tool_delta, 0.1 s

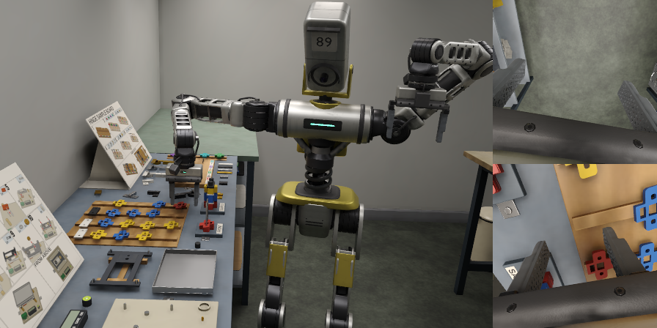R -179 540 1329, 0 100 0, -100 0 1, 64. L 437 243 1101, 0 100 0, 98 0 -21, 110. Base. Camera 595, 1 29 96, 100 -4 0

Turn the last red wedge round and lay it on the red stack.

R486506500500500548500 L500500500
